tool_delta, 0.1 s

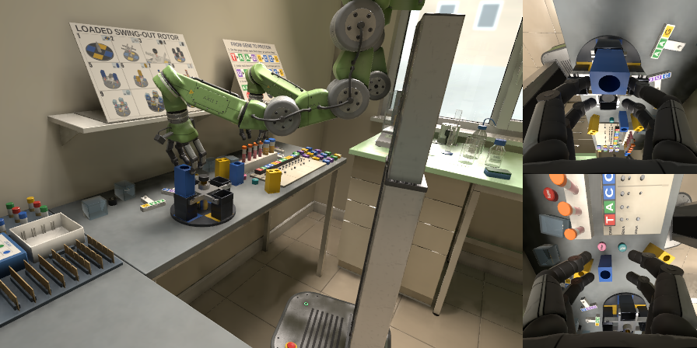R -10 341 1317, 0 100 0, 81 0 -58, 52, tips 19 -33 146, 18 34 147, -18 33 146, -18 -33 146. L -201 342 942, 13 97 20, -81 -1 58, 48, tips 18 31 147, 18 -33 146, -18 -29 146, -18 27 146. Base. Camera 527, 2 35 94, 100 -7 0

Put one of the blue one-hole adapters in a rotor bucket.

R500500500500500500501t500500500i500500500m500500500r500500500 L501499504500500500485t500494499i500508498m500503500r500498500 B500500500
